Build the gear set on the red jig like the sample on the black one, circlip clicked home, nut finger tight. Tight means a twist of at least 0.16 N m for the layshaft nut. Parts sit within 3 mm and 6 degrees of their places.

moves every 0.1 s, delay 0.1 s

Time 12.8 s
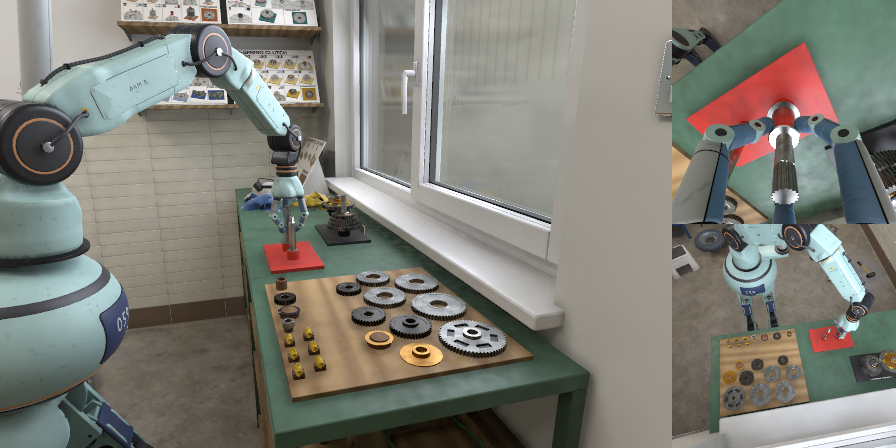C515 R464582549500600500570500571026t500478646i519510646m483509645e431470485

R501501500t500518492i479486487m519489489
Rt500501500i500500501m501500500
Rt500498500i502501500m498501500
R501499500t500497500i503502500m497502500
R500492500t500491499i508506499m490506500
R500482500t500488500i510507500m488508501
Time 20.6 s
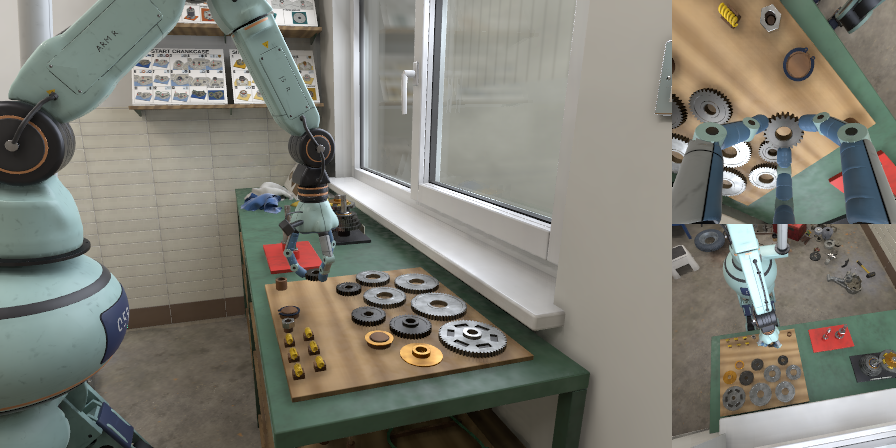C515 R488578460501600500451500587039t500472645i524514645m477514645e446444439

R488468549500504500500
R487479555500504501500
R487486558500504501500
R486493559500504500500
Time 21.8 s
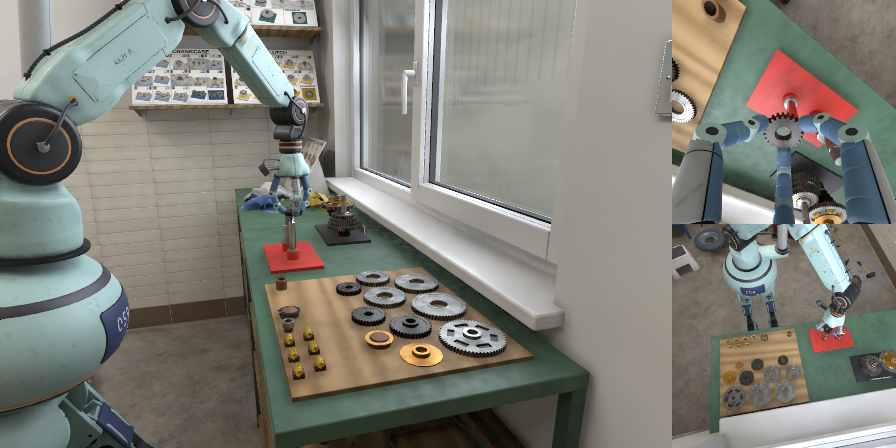C515 R469564530500600499467500594039t500472645i523514645m476513645e431451470

hold
R500499500
hold
R500500500
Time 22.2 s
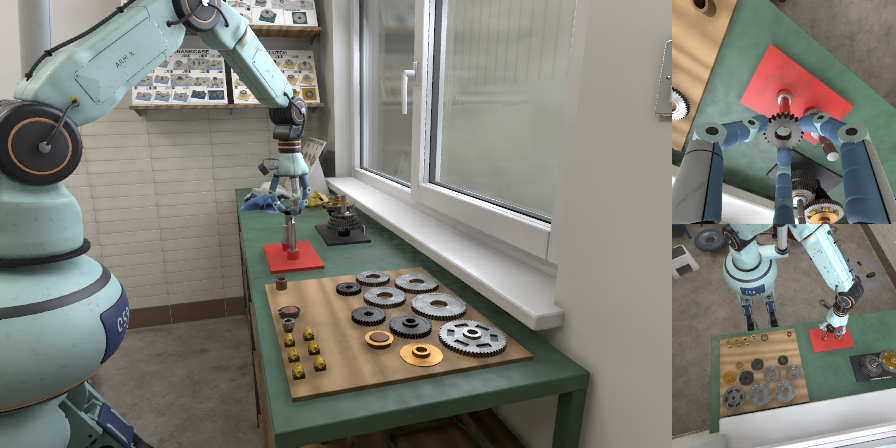C515 R469564531500600500467500594039t500472645i523514645m476513645e431451470

R500506500
R500511499500501500500
R500513499
R500512500500501500500
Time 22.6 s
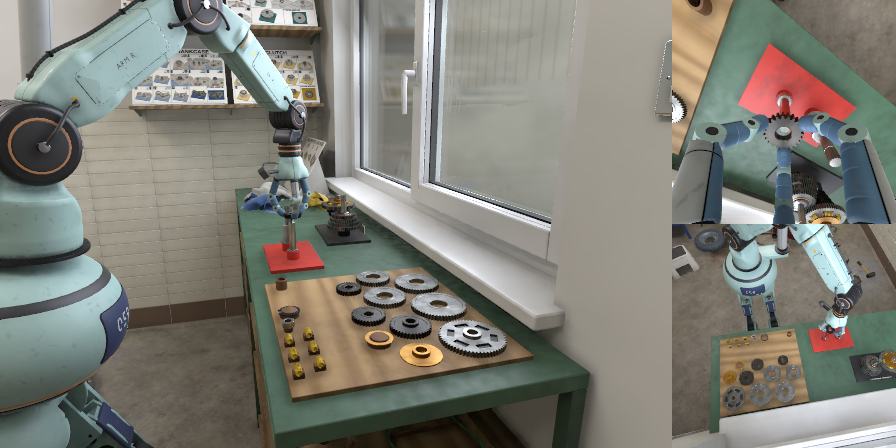C515 R469568531500600500468500595039t500472645i523514645m476513645e432453471

R500510500
R501509500
R501513500
R501520500
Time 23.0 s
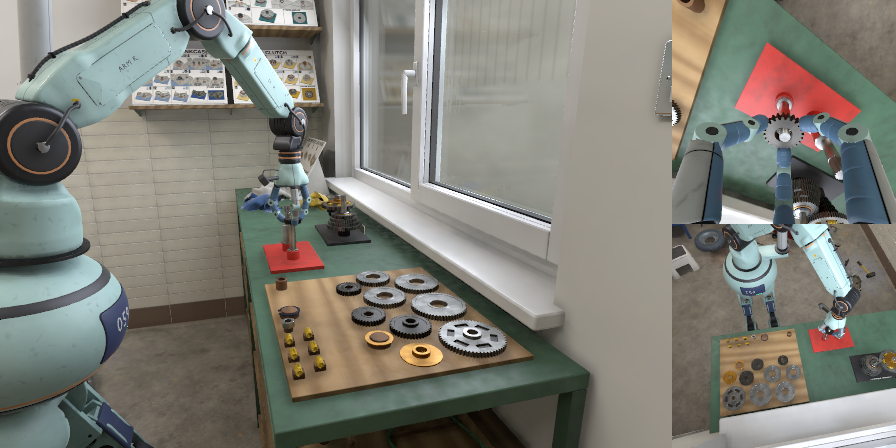C515 R469572531500600500468500595039t500472645i524514645m477514645e433455473

R502525500
R502524500
R502524500m512491495
R502523500
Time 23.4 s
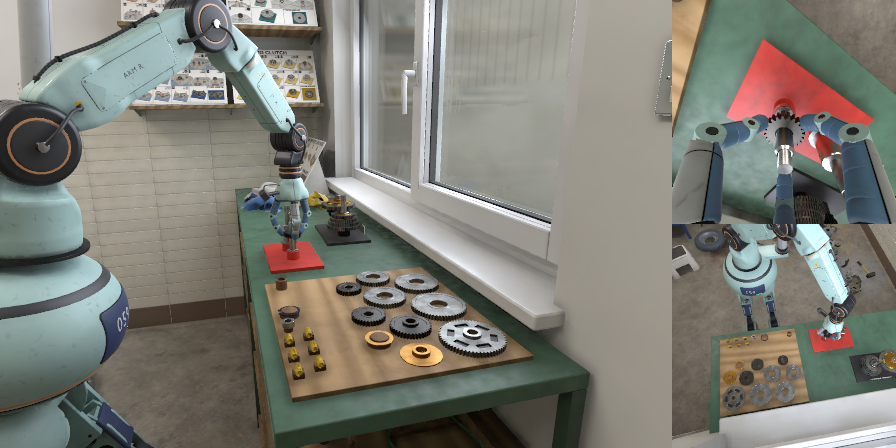C515 R469583531500600500468500595039t500472645i525514645m478514645e435461476

R502519500
R502515500
R502508500
hold
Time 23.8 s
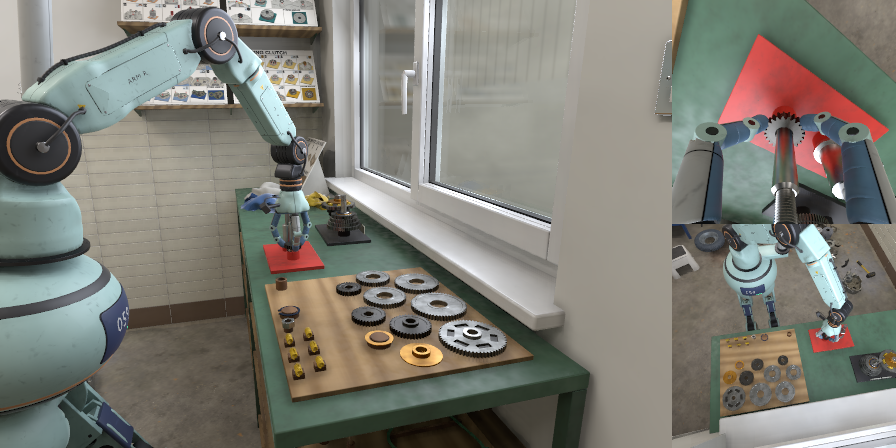C515 R469589531500600500468500595039t500472645i525514645m478514645e436465478

hold
R500501500
R499501500
hold
hold
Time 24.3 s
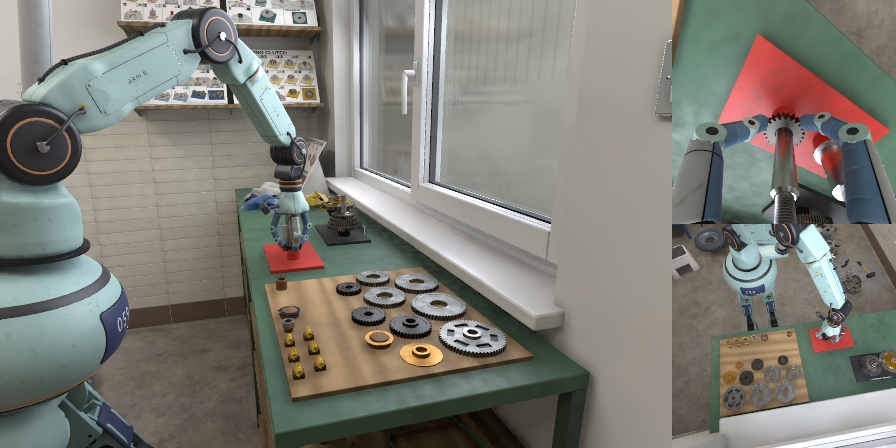C515 R469589531500600500468500595039t500472645i524514645m477514645e436464478

hold
Rt500506498i492496497m506495497
Rt500501500i500500501m501500500
R500500500t500498500i502501500m498501500
R500498500t500496500i503502500m497502500
R500491500t500489501i509505500m489506501
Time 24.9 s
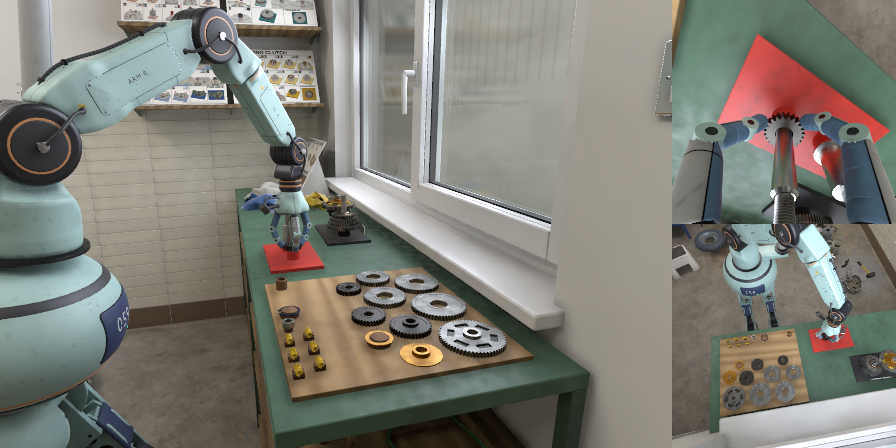C515 R469588531500600500468500595043t500470646i526515646m476515645e436464478

R499480499t500476501i521512501m478512501
R499464500t500468501i529516501m470516501
R500452499t500474500i524514500m475513500
R504448496
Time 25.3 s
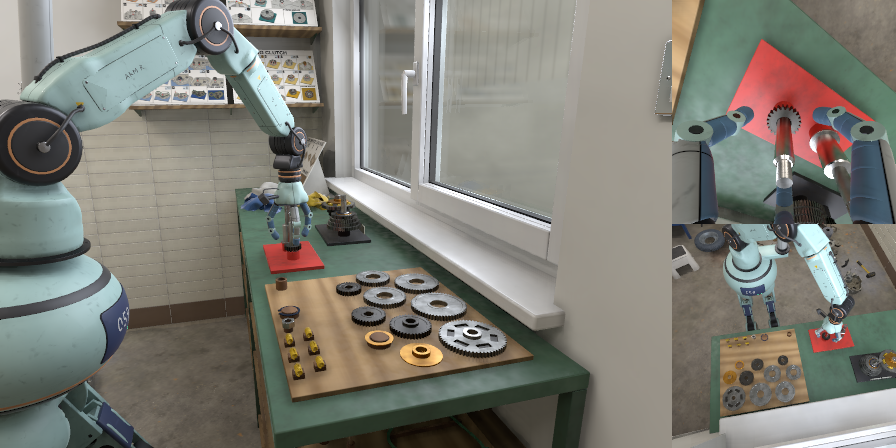C515 R468577531500600500468500595098t500442647i549528647m452528647e433455473

R509454491500501500500
R521470480500506500500
R533486468499512501500m499501500
R541496460499520501500
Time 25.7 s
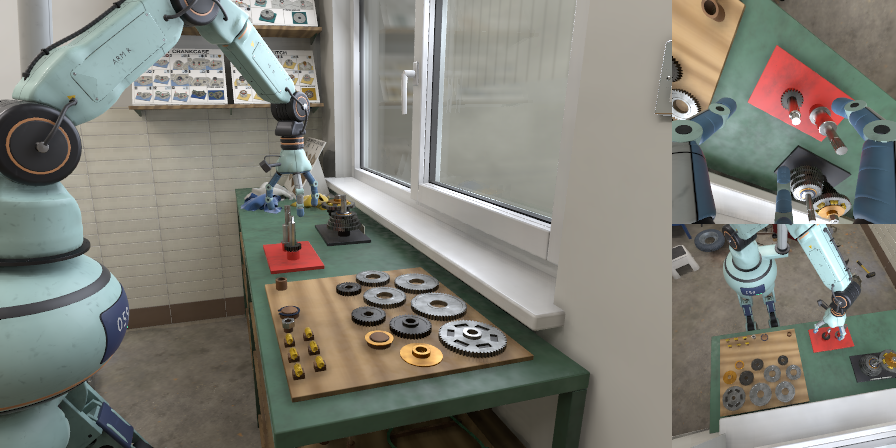C515 R475560524500600501474500597118t500433647i558534646m442533646e434448464

R545499457500526500500
R546500455500528500500
R545500455499528500500
R545500456499528500500
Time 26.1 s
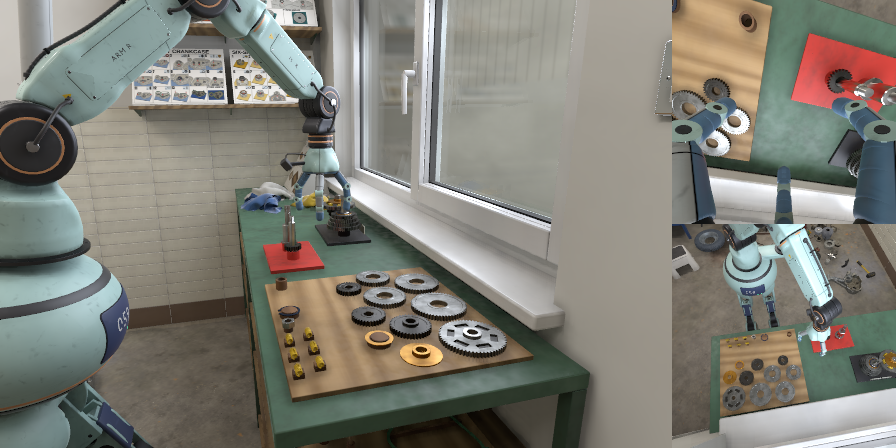C515 R495559506499600501513500599118t500433647i558534646m442534647e442449456

R545500457500528499500
R545501456500528499500
R545500456499527500500
R545502456499527500500
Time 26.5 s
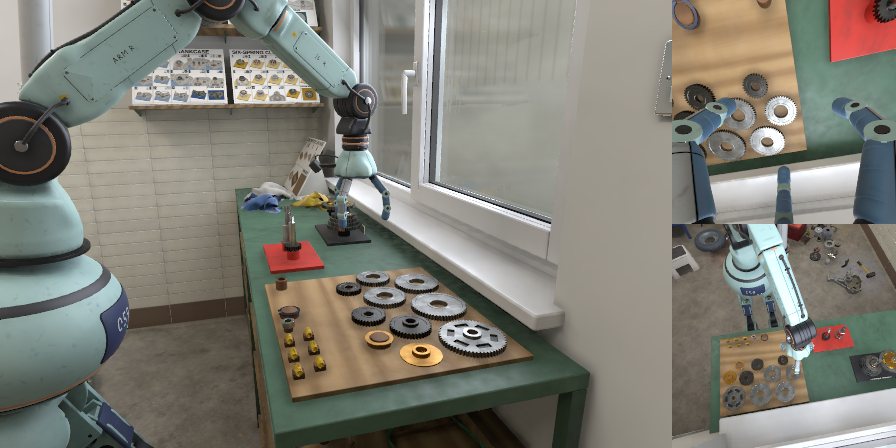C515 R515559487500600501553500585118t500433647i558534646m442534647e452454447

R546504456500528499500
R545509456500528499500
R543514458499527499500
R540524461499526499500
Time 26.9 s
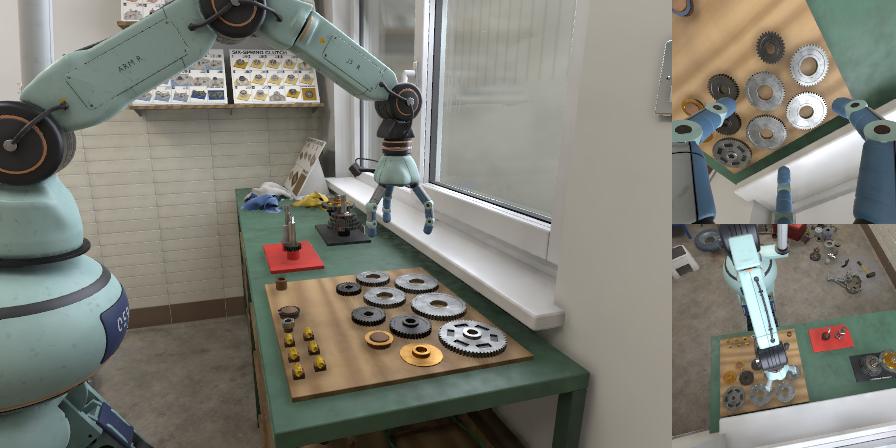C515 R536562468499600500583500556118t500433647i558534646m442534647e463465440

R536534465500523499500
R527543474500515499500
R519549482500507499500
R510542491500502499500
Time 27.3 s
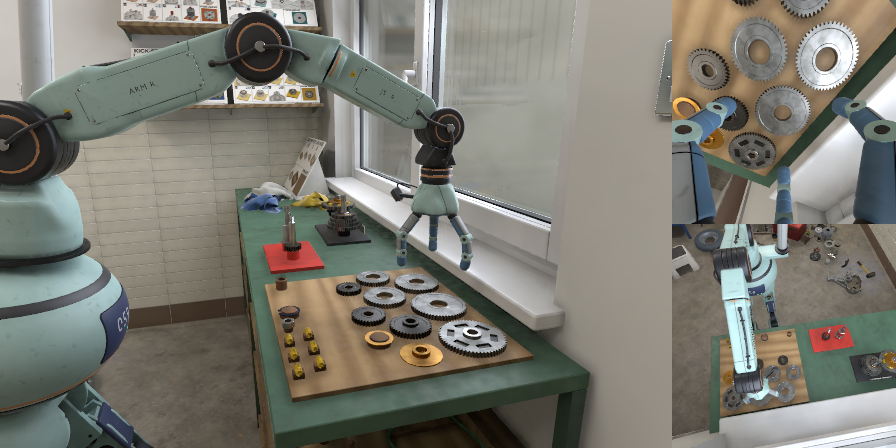C515 R549575455499600500595501530118t500433647i558534646m442534647e471479435

R504530498500501499500
R501516500500503499500
R500505500500504500500
R500500500500503500500
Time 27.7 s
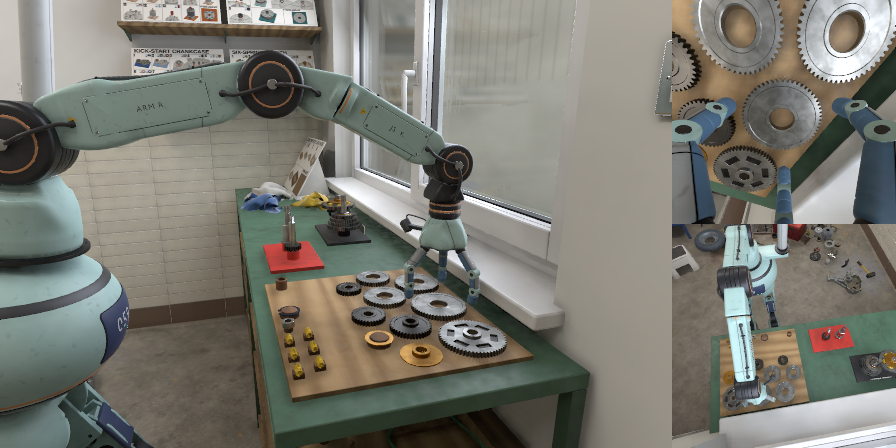C515 R552589453500600500597500525118t500433647i558534646m442534647e474491435

hold
R500500501
hold
R500502500
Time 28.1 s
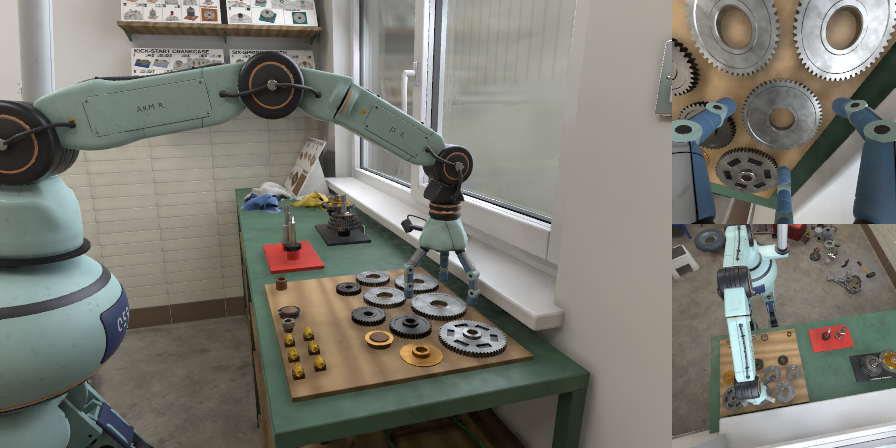C515 R552589453500600500597500523118t500433647i558534646m442534647e474491435

R499510499
R498518499
R498518500
R499513500
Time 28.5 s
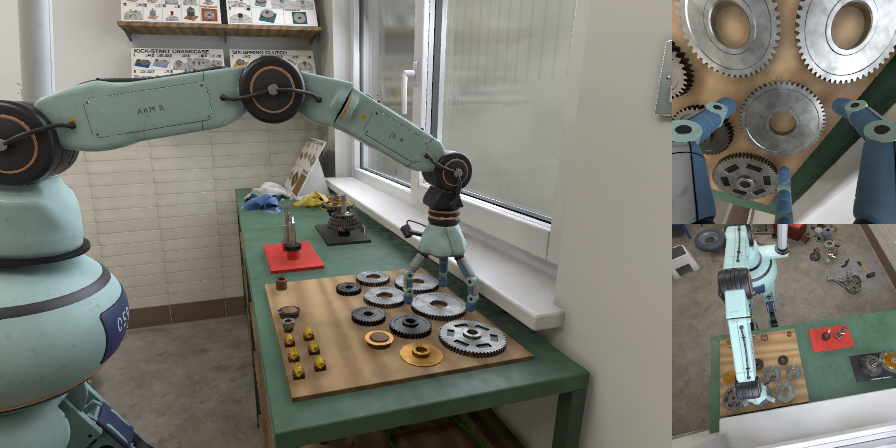C515 R551594453500600500597500523118t500433647i558534646m442534647e475494435

R500506500
R500502500
hold
hold
R500502500t500512500i489494500m511494500
